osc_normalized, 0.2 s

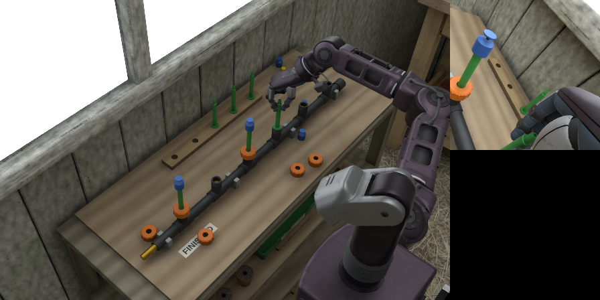R 495 -389 1042, -1 5 -100, 86 51 2, 5, tips 12 29 104, 20 48 105, 5 46 105, -8 34 51, -18 33 46. Base. Camera -64 437 1960, 45 -50 -74, -74 -67 1

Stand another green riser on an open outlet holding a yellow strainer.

[0.000, 0.000, 0.000, 0.000, 0.000, 0.000, 0.71, -0.001, -0.024, 0.001, 0.005, 0.027, 0.001, 0.000, 0.032, 0.007, 0.000, 0.000, 0.000, 0.000, 0.000, 0.000, 0.000, 0.000, 0.000]
